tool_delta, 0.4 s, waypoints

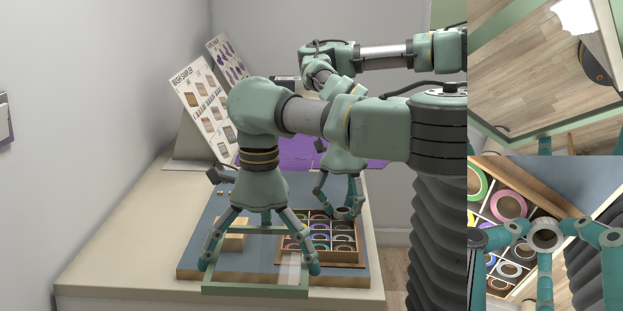R 212 511 1141, 0 100 0, 100 0 -6, 36, tips 0 -26 146, 22 13 146, -23 13 146. L 28 444 823, 0 100 0, 14 0 99, 142, tips 0 93 139, 82 -48 138, -82 -47 138. Base. Camera 578, -1 32 95, 100 4 0

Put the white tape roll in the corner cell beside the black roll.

R501499494500500500514t500491500i507505500m494504500 L499501500t501497501i494502503m506502503 B500500500
